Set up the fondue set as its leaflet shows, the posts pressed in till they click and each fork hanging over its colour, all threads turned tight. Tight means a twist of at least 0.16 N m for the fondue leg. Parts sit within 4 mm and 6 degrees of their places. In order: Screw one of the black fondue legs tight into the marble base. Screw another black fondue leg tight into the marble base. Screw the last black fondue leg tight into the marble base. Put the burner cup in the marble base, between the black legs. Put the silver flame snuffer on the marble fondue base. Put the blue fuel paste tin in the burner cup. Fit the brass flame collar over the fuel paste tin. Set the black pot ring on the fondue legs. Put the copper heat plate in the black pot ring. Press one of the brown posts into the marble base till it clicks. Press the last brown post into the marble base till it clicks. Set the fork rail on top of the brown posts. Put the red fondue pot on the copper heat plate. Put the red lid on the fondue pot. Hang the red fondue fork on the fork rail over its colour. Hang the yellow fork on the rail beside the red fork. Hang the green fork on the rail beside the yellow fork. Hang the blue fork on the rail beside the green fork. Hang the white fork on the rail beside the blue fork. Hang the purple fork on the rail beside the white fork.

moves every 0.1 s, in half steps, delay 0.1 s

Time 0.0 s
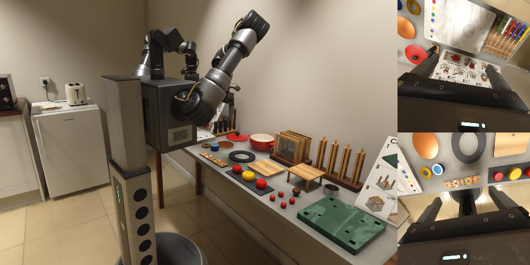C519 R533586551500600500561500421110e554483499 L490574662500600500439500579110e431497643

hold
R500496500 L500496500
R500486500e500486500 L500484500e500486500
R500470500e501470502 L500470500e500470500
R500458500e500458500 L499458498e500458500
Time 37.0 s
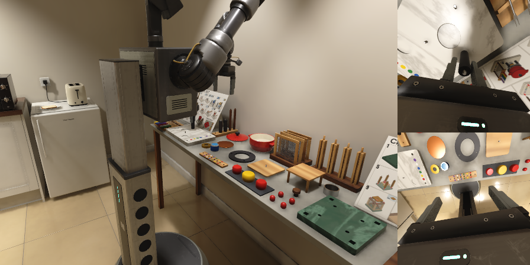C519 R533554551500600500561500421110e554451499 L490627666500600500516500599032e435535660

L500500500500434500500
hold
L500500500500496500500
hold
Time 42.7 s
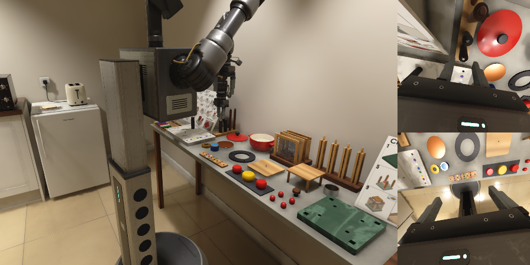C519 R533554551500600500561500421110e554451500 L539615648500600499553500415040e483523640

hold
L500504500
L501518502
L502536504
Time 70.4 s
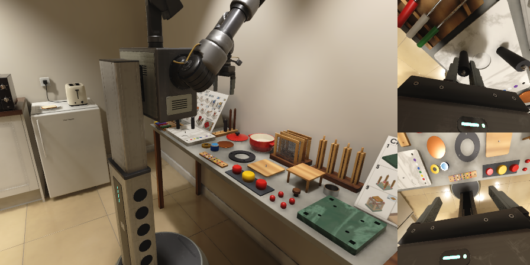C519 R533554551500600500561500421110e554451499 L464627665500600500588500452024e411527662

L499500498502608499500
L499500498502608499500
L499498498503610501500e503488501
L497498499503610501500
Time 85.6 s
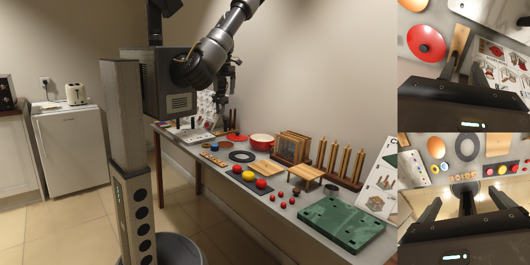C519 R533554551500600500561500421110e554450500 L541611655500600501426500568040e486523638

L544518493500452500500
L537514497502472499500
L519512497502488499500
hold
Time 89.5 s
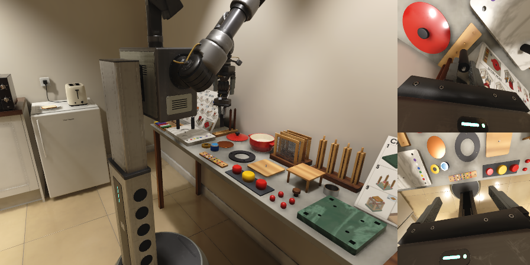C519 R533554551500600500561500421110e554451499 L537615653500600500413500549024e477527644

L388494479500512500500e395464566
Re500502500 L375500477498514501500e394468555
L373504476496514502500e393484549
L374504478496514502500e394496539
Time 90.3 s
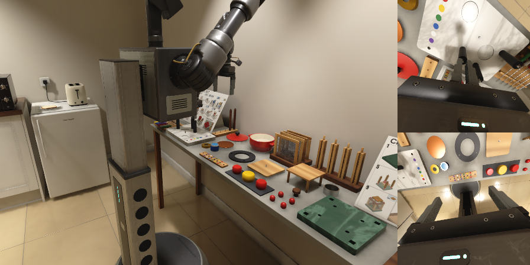C519 R533554551500600500561500421110e554451499 L488615644501600501424500565000e434522662

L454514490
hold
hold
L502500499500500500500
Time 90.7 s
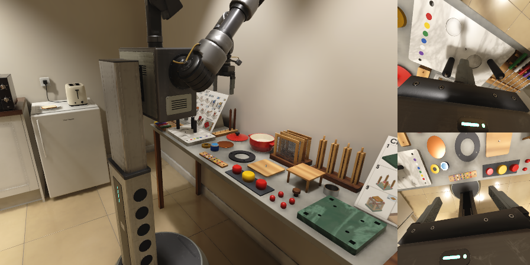C519 R532554551500600500561500421110e554451499 L480617643501600500426500567000e429523662

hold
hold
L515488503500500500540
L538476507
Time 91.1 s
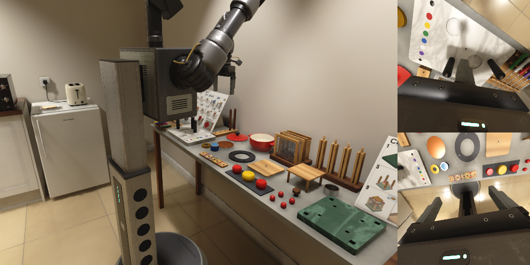C519 R533554551500600500561500421110e554451499 L480617643501600500426501567000e429523662

L555476510
L562484511501502502500
L551496507
L534504505
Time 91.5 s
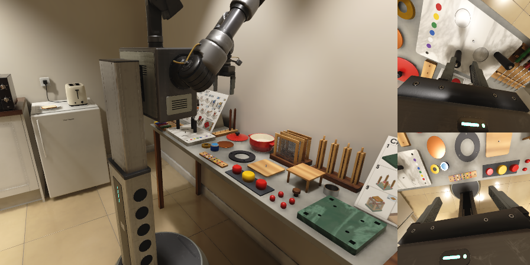C519 R533554551500600500561500421110e554451499 L492613645500600500427500568040e440521661

L515504503
hold
L500500500
hold
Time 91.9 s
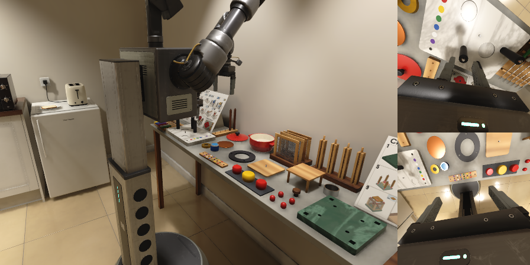C519 R533554551500600500561500421110e554451499 L495614645500600500427500568040e442521660

hold
hold
L500518500
L502538499
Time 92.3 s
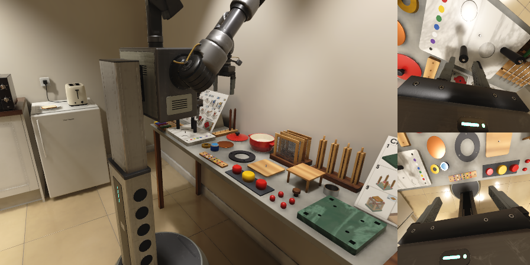C519 R533554551500600500561500421110e554451499 L495614645500600500427500568040e442522660

L502552499
L503554501e512528496
L500544500e505522497
L500530500e504514498
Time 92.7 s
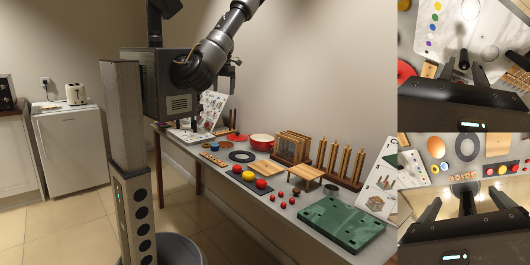C519 R533554551500600500561500421110e554451499 L495625645500600500427500568040e444528660

L499516498
hold
hold
hold
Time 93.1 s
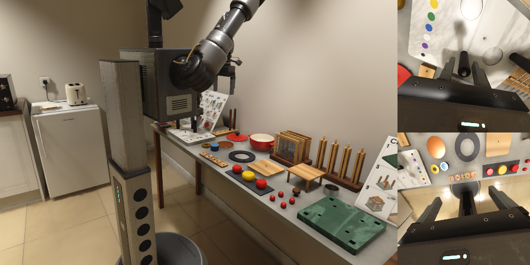C519 R533554551500600500561500421110e554451499 L495628645500600500427500568040e444529659

L500500500500498500460
hold
hold
hold
hold
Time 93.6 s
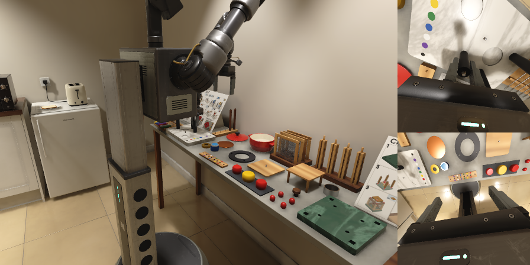C519 R533554551500600500561500421110e554451499 L495628645500600500426500567024e444529659

hold
L500488500
L500470500
L489458497
L467460492
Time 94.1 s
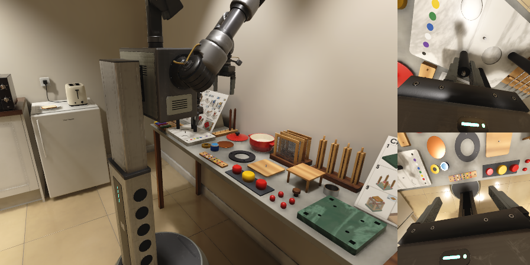C519 R533554551500600500561500421110e554451499 L495624645500600500426500567024e443527660

L445474490
L430492487
L432506486
L450516490498500501500
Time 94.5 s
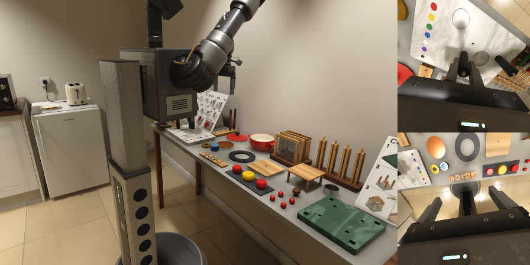C519 R533554551500600500561500421110e554451499 L483620643500600500426500567024e431526662

L474514493
L492506497
hold
hold
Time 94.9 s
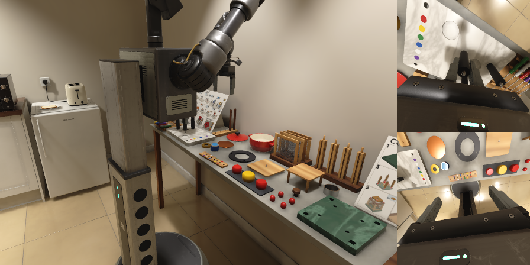C519 R533554551500600500561500421110e554451499 L478622642500600500426500567024e428527662

hold
L500502500
L503504501501500497500
L503510501
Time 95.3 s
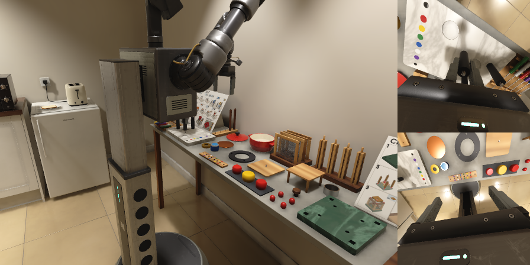C519 R533554551500600500561500421110e554451499 L478623642500600500426500567024e428527662

L500516500
L499520498e506506499
L500518500
L500512500
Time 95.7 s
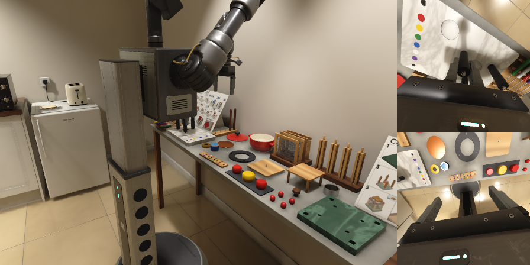C519 R533554551500600500561500421110e554451499 L478626642501600500426500567024e428529662

hold
hold
L502502499500520500500
L502502499500544500500
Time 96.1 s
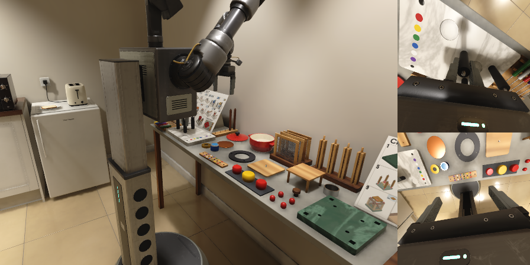C519 R533554551500600500561500421110e554451499 L478627642501600500427500568024e428529662

L502502499500572500500
L502502499500594500500e504494500
L502502499500604500500
L502502499502608499500e509488500
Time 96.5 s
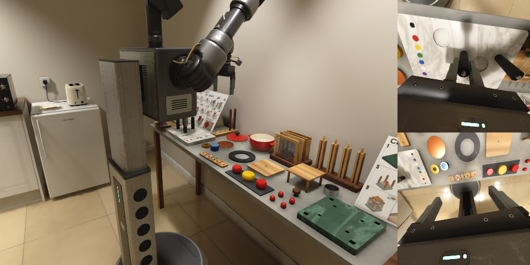C519 R532554551500600500561500421110e554451499 L478627642501600500475500597024e429528662

L502502499502610499500
L502502499502610499500
L502502499502610499500
L502500499502610499500e504490500
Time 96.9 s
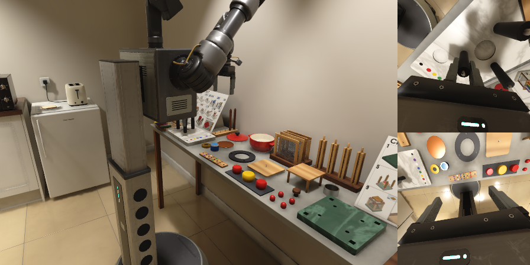C519 R533554551500600500561500421110e554451499 L478627642501600500551500586024e430526662

L502500499502610499500
L502500499502608499500
L502500499502608499500e504492500
L502500499502608499500
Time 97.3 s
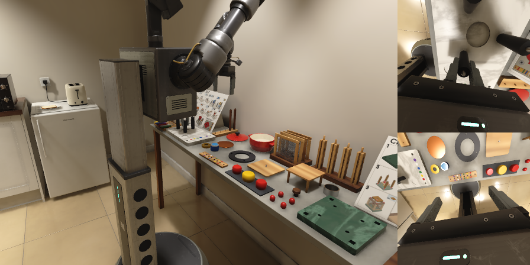C519 R533554551500600500561500421110e554451499 L478627642500600499597500524024e431524662

L502500499501608497500e505490497
L502500499501608497500
Re502500499 L502500499501608497500e496506500
L502500499501608497500
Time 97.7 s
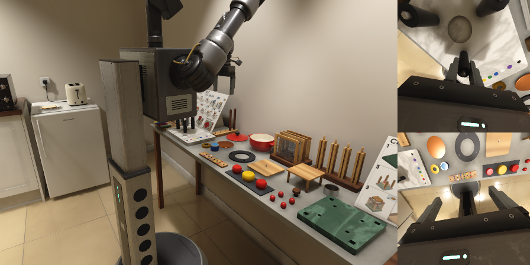C519 R533554551500600500561500421110e554451499 L478627642500600500585500448024e432523662

L502500499501606497500
L502500499501608497500
L502500499501608497500
Re502500499 L502500499501606497500e494506501
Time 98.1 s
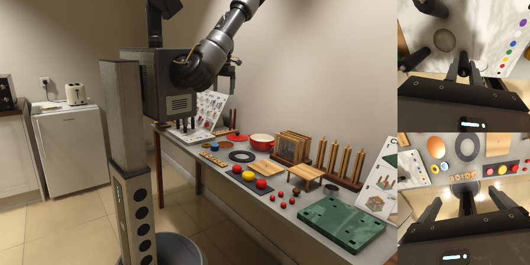C519 R533554551500600500561500421110e554451499 L478627642500600500523500403024e432523662

L502500499501606497500
L502500499501606497500
L502500499501606497500
L502500499501608497500
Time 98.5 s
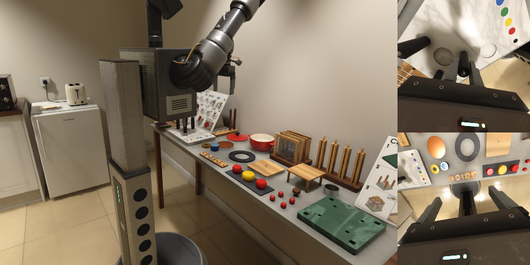C519 R533554551500600500561500421110e554451499 L478627642500600500448500414024e432523662

Re502500499 L502500499501608497500e494506501
L502500499501608497500
L502500499501606497500
L502500499501598497500
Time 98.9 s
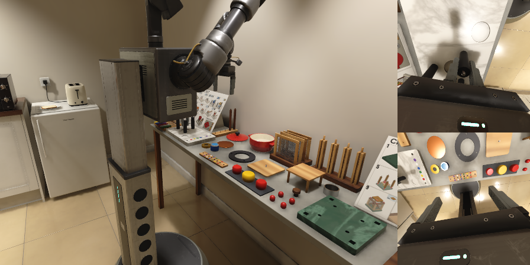C519 R533554551500600500561500421110e554451499 L478627642500600500403500477024e432523662

L502500499499564498500
hold
L502500499499504498500
hold
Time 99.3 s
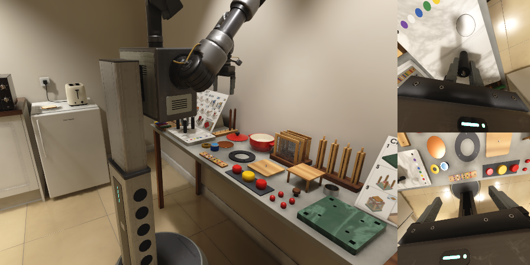C519 R533554551500600500561500421110e554451499 L478627642500600500401500515024e432523662

hold
L502500499499480498510
L502500499499456498509
L502500499499426498500
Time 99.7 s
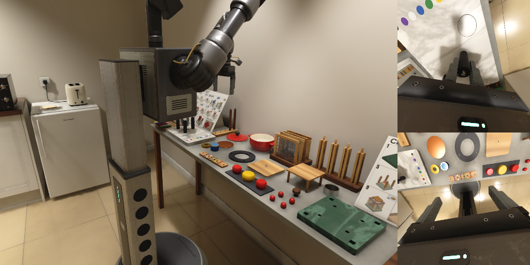C519 R533554551500600500561500421110e554451499 L479627642501600500400501500034e432523662

L500500500500404500500
L498500501500392500500e496508500
L498500501500390500500
L499500498498390501500
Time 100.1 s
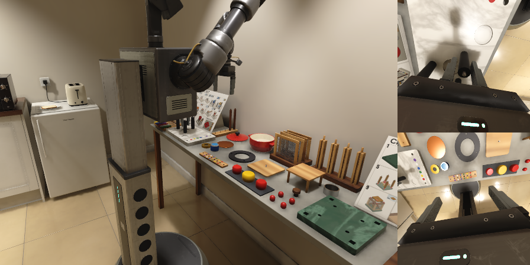C519 R533554551500600500561500421110e554451499 L478627642501600500427501432033e431525662

L499500498498392501500e494506501
L500500500500388500500
L500500500500390500500
L500500500500390500500e494506501
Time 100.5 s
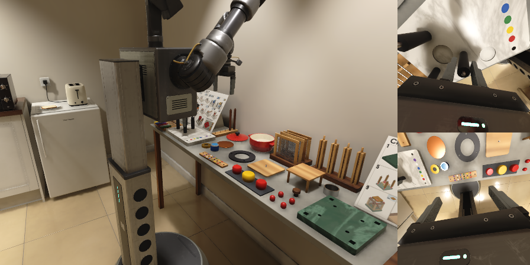C519 R533554551500600500561500421110e554451500 L478627642500600500499500400033e429527662

L500500500500390500500
L502500499500390500500
L500500500500390500500
L500500500500390500500e496506500
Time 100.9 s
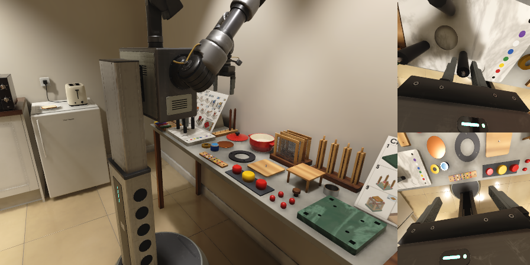C519 R533554551500600500561500421110e554451499 L478627642501600500571500430033e428529662

L500498500500390500500
L499500498498390501500
L499500498498388501500e496506500
L500500500500390500500
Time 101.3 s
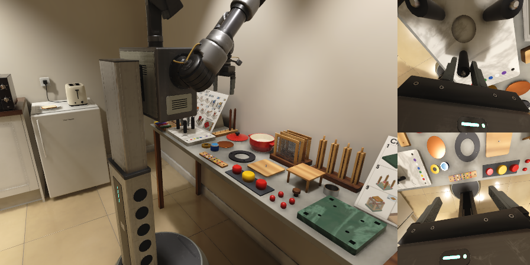C519 R533554551500600500561500421110e554451500 L478627642500600500600500504033e428531662

L500500500500392500500
L499500498500390500500e500504500
L500500500500390500500
L502498499500392500500
